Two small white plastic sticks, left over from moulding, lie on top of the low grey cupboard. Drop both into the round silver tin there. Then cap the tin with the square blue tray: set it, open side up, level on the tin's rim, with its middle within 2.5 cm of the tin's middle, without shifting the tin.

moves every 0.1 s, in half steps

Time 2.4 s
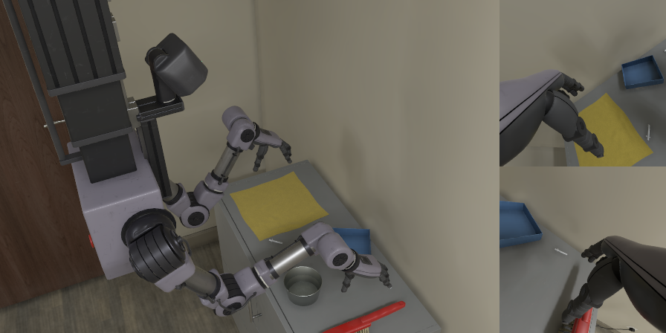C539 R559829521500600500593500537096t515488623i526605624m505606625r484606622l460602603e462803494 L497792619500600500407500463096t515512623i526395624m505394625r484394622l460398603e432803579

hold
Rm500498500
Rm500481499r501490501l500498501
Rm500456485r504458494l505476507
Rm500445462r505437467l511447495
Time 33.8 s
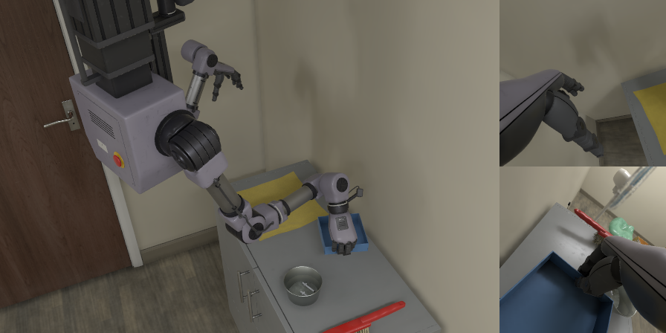C539 R551835559498599510522510403000t515540624i521551626m505550624r489548621l472548609e475785539 L459767695500600500425500434096t515512623i526395624m505394625r484394622l460398603e412778635

R440482424500480500500
R437496419500480500500
R435500419500480502500
R438502422500480502500
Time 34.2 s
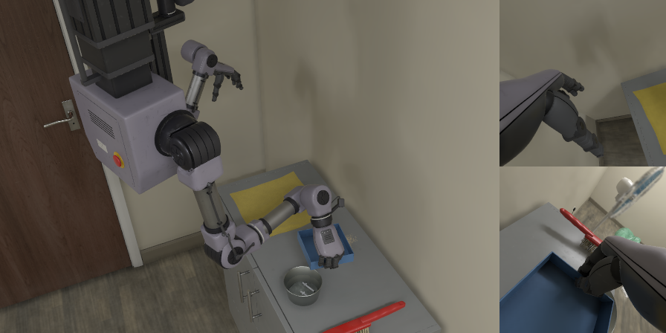C539 R538833543496599510536510407000t515540624i521551626m505550624r489548621l472548609e460788520 L459767695500600500425500434096t515512623i526395624m505394625r484394622l460398603e412778635

R440506424500480500500
R440510424500480500500
R448514434500484500500
R461514450500488500500
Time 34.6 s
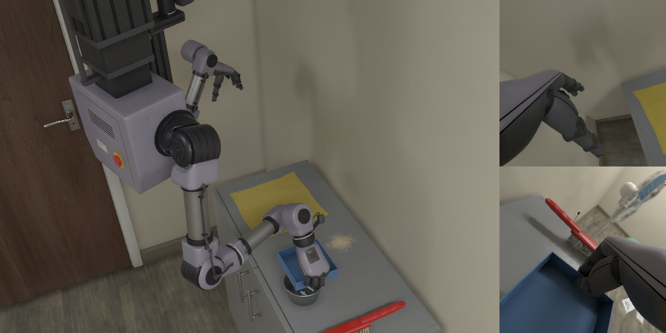C539 R526835528495600509549510413000t515540624i521551626m505550624r489548621l472548609e447784500 L459767695500600500425500434096t515512623i526395624m505394625r484394622l460398603e412778635

R473512467501492502500
R488506483
R499500496500498500500
hold
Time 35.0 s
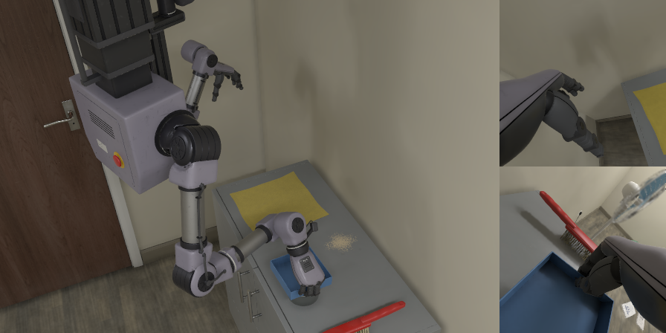C539 R522836523494599509552510415000t515540624i521551626m505550624r489548621l472548609e444782494 L459767695500600500425500434096t515512623i526395624m505394625r484394622l460398603e412778635

hold
R504514499
R508524500
R506526501
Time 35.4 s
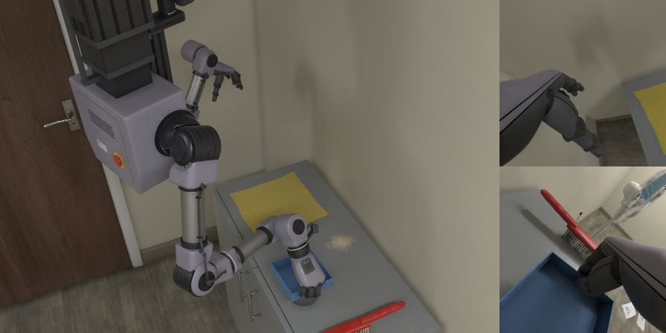C539 R523839523494599509552510415000t515540624i521551626m505550624r489548621l472548609e444782494 L459767695500600500425500434096t515512623i526395624m505394625r484394622l460398603e412778635

R504518501
R500514500
R500508500
R500504500
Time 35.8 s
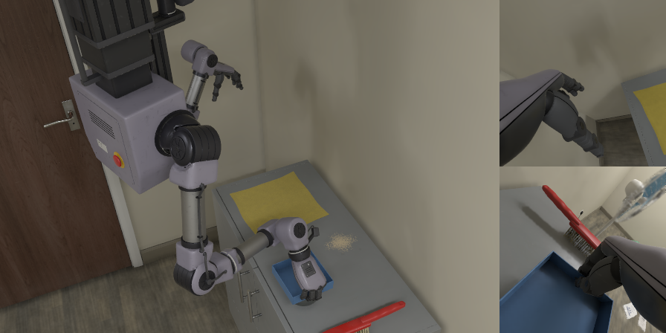C539 R523842523495599509552510415000t515540624i521551626m505550624r489548621l472548609e444783495 L459767695500600500425500434096t515512623i526395624m505394625r484394622l460398603e412778635

hold
hold
R500504500t505529486i498480491m500493497r500497499
Rt502511497i499493498m500497499r500499500
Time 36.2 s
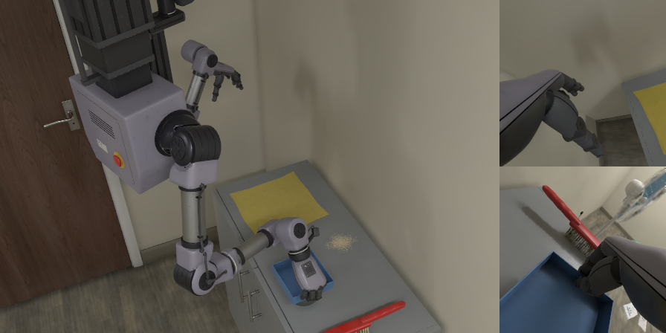C539 R524842523495599509552510415000t515540624i521551626m505550625r489548621l472548609e445783495 L459767695500600500425500434096t515512623i526395624m505394625r484394622l460398603e412778635

Rt500499500i500501500m500500499r500500499
Rm500501499r500500499l500501500
Rt500500499i500501500r500501499l500502500
R498502500t500500499i500501500m500501500r500502500
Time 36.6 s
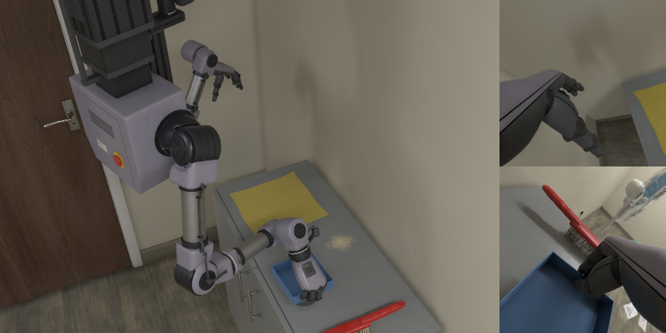C539 R524842523494599509552510415000t515537624i521553626m505551624r489549621l472549609e445783495 L459767695500600500425500434096t515512623i526395624m505394625r484394622l460398603e412778635

Rt500498500i500503500m500503501r500503500l499504500
Rt500494500i501511501m500508501r499509501l498508500
Rt500490500i501514500m500511501r499512501l497513501
Rt500489500i501512499m500512500r499509500l497514500
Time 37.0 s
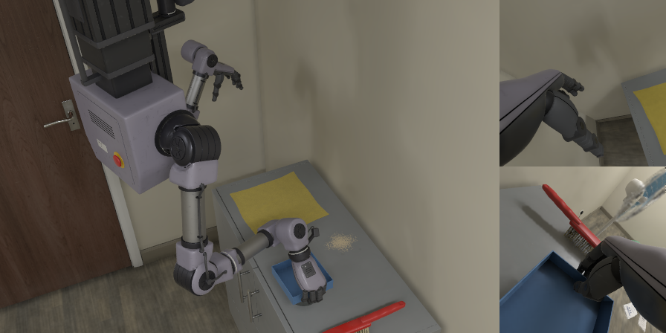C539 R523843523494599509552511415014t515531624i522562627m505559625r488558621l470557610e444783495 L459767695500600500425500434096t515512623i526395624m505394625r484394622l460398603e412778635

Rt500489500i501509499m500512500r499512500l497514500
Rt500491500i501507499m500510500r499510500
Rt500495500m500507500r499510500l498507500
Rt500499500
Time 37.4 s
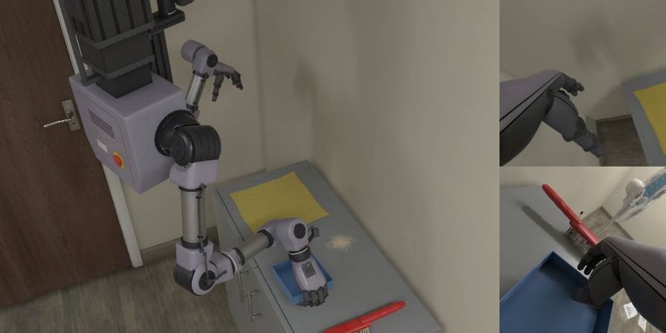C539 R523843523494599509552511415037t515520624i523572625m505572625r487571621l467571610e444783495 L459767695500600500425500434096t515512623i526395624m505394625r484394622l460398603e412778635

R500494500
R500466500
R498432500497500497500
R490406498489500493500
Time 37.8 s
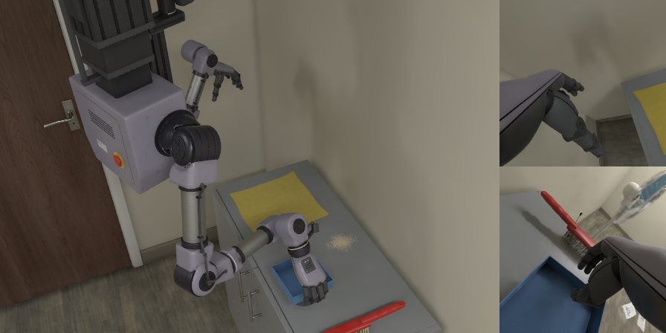C539 R523835523495600508552509415037t515521624i523573625m505573625r487573621l466573610e445782494 L459767695500600500425500434096t515512623i526395624m505394625r484394622l460398603e412778635

R475400494486500490500
R448412486489500493500
R427430477
R426456474496500499500
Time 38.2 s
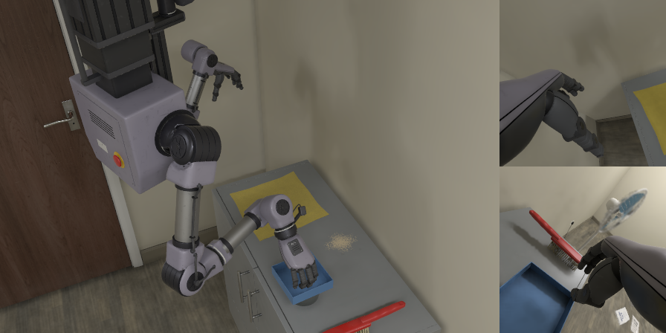C539 R514817520500600501552501415037t515521624i523573625m505573625r487573621l466573610e435780494 L459767695500600500425500434096t515512623i526395624m505394625r484394622l460398603e412778635

R437474479
R463490489
R487498495
hold
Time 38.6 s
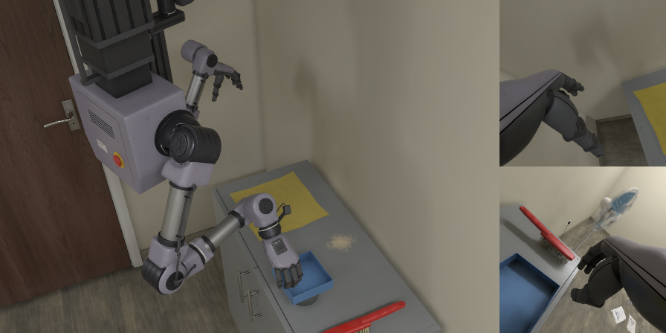C539 R505814517501600500553500415037t515521624i523573625m505573625r487573621l466573610e425777493 L459767695500600500425500434096t515512623i526395624m505394625r484394622l460398603e412778635

R500500500
hold
hold
hold
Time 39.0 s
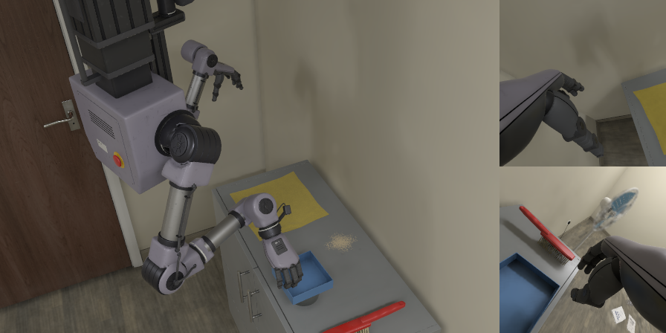C539 R505814517500600500553500415037t515521624i523573625m505573625r487573621l466573610e425777493 L459767695500600500425500434096t515512623i526395624m505394625r484394622l460398603e412778635

hold
hold
hold
hold
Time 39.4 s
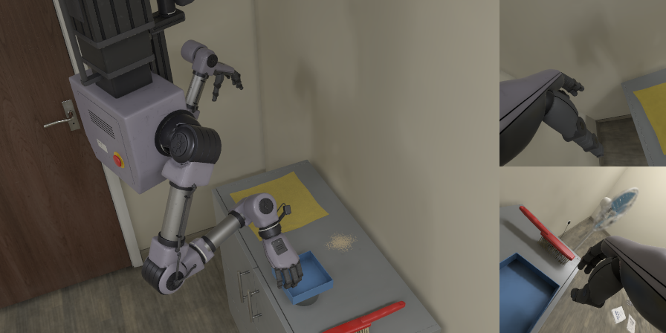C539 R505814517500600500552500415037t515521624i523573625m505573625r487573621l466573610e425777493 L459767695500600500425500434096t515512623i526395624m505394625r484394622l460398603e412778635

done
